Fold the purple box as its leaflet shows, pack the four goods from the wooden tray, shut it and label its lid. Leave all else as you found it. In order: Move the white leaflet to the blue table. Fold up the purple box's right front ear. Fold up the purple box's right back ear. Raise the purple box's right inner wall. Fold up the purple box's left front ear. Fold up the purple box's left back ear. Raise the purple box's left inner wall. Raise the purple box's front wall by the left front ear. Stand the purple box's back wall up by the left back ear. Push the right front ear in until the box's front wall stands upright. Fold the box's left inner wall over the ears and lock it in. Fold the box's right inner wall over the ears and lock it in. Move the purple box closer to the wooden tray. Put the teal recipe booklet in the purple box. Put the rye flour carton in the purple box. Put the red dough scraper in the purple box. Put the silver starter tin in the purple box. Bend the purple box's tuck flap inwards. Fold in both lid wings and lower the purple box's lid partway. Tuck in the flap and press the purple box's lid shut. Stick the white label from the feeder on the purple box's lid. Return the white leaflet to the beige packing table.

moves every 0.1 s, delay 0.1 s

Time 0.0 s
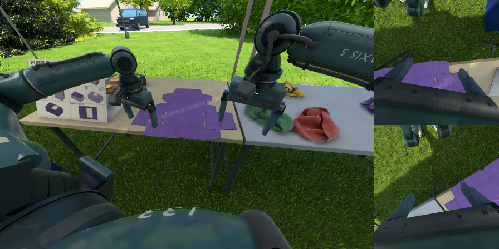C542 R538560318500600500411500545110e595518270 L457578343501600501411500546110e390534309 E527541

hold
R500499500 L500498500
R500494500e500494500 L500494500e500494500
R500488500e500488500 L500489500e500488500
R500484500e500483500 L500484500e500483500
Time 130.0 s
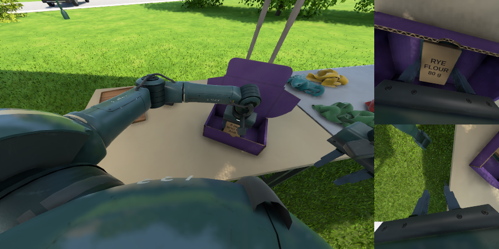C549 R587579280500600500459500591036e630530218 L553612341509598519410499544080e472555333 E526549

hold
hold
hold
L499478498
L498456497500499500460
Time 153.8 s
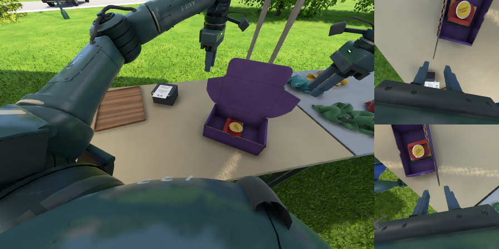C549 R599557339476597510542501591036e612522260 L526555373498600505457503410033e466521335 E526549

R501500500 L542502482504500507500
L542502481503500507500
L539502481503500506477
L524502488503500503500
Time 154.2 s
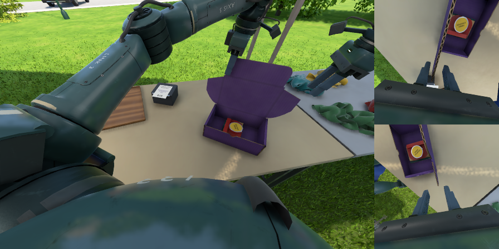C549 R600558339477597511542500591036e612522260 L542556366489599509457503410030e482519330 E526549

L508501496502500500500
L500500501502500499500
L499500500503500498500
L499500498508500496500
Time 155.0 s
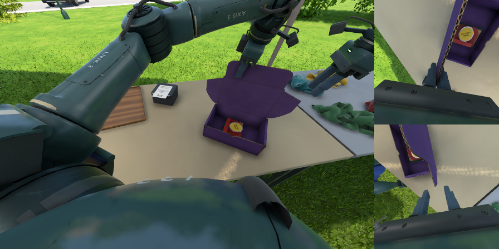C549 R600558339477597511542500591036e612522260 L547556361495595530458525413005e477518332 E526549

L498501495516500492500
L498502495516500492500
L498502495517500492500
L498502496517500493500
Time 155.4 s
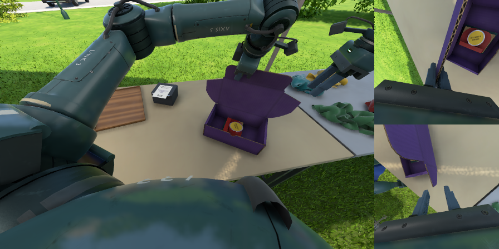C549 R600558339477597511542500591036e612522260 L546557359506585552463550422006e468518334 E526549

L498502497516500493500
L499502497516500492500
L499502497517500492500
L498502497517500493500
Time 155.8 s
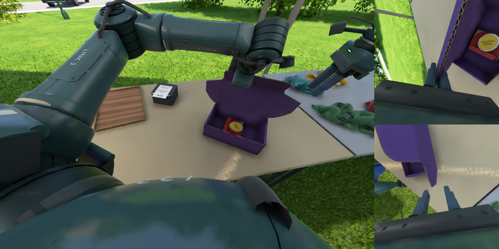C549 R600558339477597511542500591036e612522260 L545558357516566573471574440006e463519335 E526549

L498502498517500493500
L499503499517500492500
L500503500516499492500e505503500
L500503500516499493500e509497498
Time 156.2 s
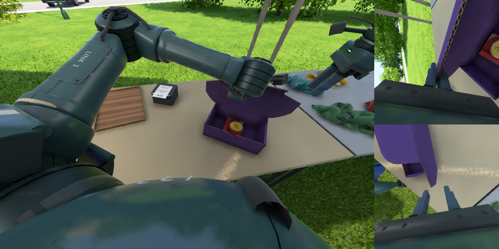C549 R600558339477597511542500591036e612522260 L544558356522546586480588458006e463520336 E526549

L500502500517500493500e512493496
L500502500517500493500e515494495
L500503500516500493500
L501503500516500493500e521496493
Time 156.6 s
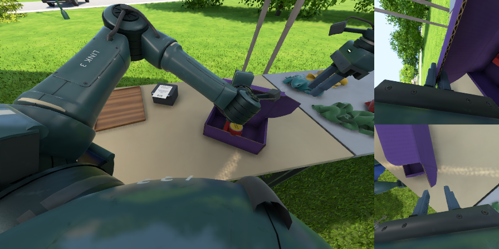C549 R600558339477597511542500591036e612522260 L544559355526521594491598481006e468518334 E526549

L501502500514500494508e527484487
L501500502501500500500e515472486
L501498503487499506500e496471491
L501497503480499509500
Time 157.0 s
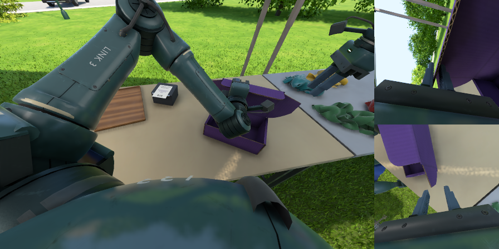C549 R600558339477597511542500591036e612522260 L544560356528504596498600496014e475512330 E526549

L501498503479500510516
L500497504479502509500
L498495505479503508500
L497493505479503507500
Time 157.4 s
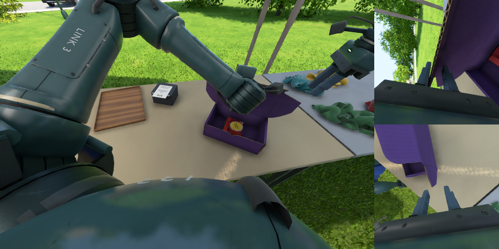C549 R600557339477597511542500591036e612522260 L545558357525541588482591462030e464504330 E526549

L497494505479504507506
L493494507479504507500
L486495510480504506500
L474496516481504505500
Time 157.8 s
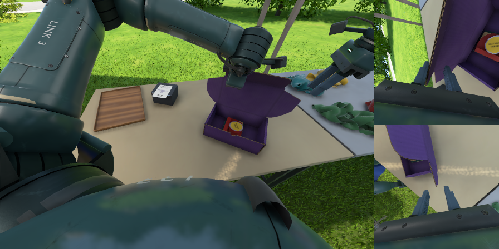C549 R600557339477597511542500591036e612522260 L543556360523566571471575440036e457502330 E526549

L463497523482503503500
L464499524482503502500
L470501521482504502500e476509502
L480503515481504501500
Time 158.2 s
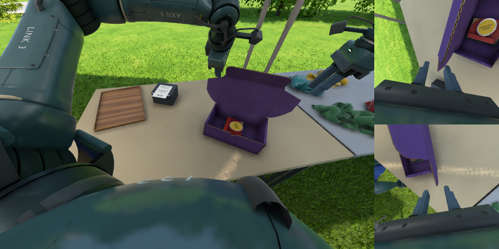C549 R600557339477597511542500591036e612522260 L529554368522585548464553423036e443506332 E526549

L488504510479503500500
L492505508477503500500
L493505508478503500500
L493505508478502500500
